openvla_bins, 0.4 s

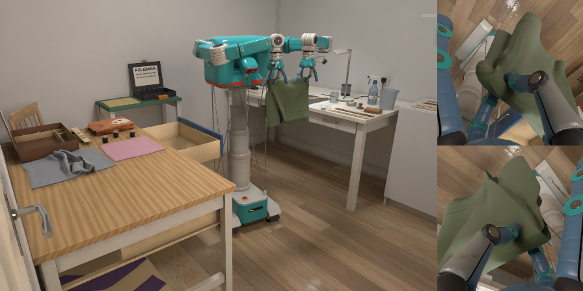R 294 -323 1697, 3 94 34, -47 -29 84, 4, tips 0 9 118, 83 0 119, 0 26 121, -75 0 122. L 478 -353 1780, 2 94 35, 45 31 -84, 2, tips 0 -1 119, 75 0 122, 0 -16 120, -85 0 118. Base. Camera 1383, -2 -94 -35

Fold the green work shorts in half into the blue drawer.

128 129 128 128 128 128 0 128 128 128 128 128 128 128 128 128 128 128 128 127 129 127 128 128 128 0 128 128 128 128 128 128 128 128 128 128 128 128 129 135 93
